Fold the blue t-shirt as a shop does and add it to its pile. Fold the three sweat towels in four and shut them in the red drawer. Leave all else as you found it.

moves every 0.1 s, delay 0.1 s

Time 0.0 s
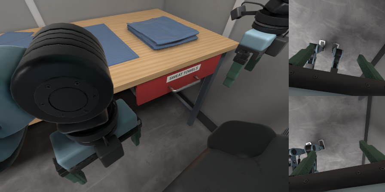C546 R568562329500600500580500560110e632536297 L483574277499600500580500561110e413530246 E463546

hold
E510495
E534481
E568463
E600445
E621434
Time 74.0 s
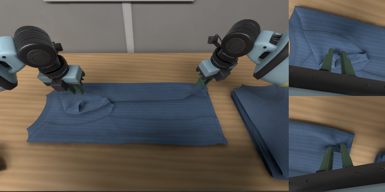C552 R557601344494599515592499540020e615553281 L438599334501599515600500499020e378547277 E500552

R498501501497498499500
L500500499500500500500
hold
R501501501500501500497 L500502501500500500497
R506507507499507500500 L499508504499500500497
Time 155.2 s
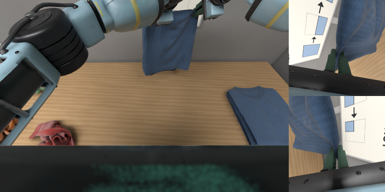C552 R554560405482567572483425565007e605537301 L509559394481566572517575436008e457537311 E500552

R501500500
B500498499
B501495498
B501491496
B502487494
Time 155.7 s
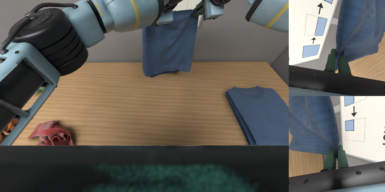C552 R554560405482567572483426565007e605537301 L509559394482566572517575436008e457537311 E500552

B502483492
B503479490
B503476488
B504473487
B504471486
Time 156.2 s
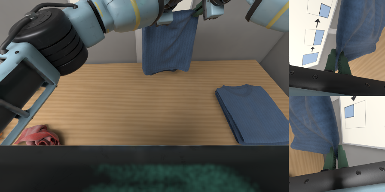C552 R554560405482567572483426565007e605537301 L509559394481566572517575436008e457537311 E500552

B504468485
B504466484
B505464483
B505463482
L500500501 B505462482
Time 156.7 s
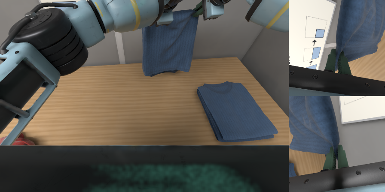C552 R554560405482567572483426565007e602537302 L509559394481567572517575436008e454537310 E500552

B505462482
B505462481
B505462481
B505463482
B504464483
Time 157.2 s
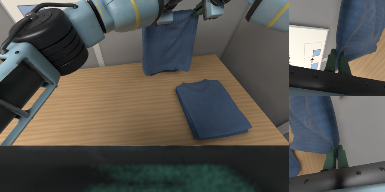C552 R554560405482567572483426565007e602537302 L509559394481567572517575436008e454537310 E500552

B504465484
B504468485
B504470485
B504472486
B504475488
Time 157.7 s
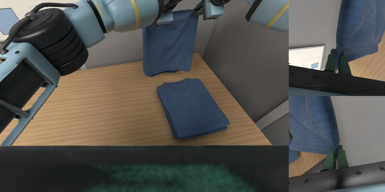C552 R554560405482567572483426565007e605537301 L509559394481567572517575436008e457537311 E500552

B503479490
B502483492
B502486494
B501490495
B501493497
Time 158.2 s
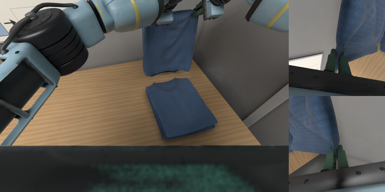C552 R554560405482567572483426565007e604537301 L509559394481567572517575436008e456537311 E500552

hold
hold
hold
hold
hold
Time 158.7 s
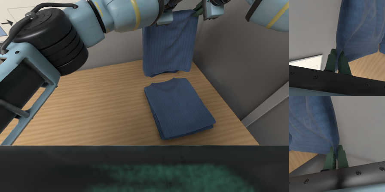C552 R554560405482567572483426565007e605537301 L509559394481567572517575436008e457537311 E500552

hold
hold
E493498
E475491
E456485
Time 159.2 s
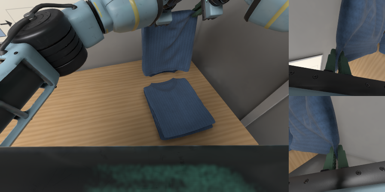C551 R549560407480567572481426564007e602537304 L504559394479567572519575436008e455537309 E498551

E450483
E464488
hold
hold
hold
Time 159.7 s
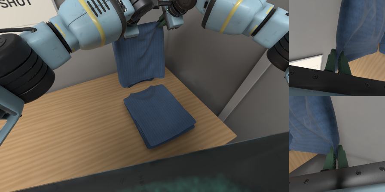C548 R517561412467567567470426560007e588539320 L476560391467567567530575440008e442538300 E488548

hold
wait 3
R499504502 L499504502
R498508504 L499508504
R498513505 L499513505
R498515505 L499515505500500500500
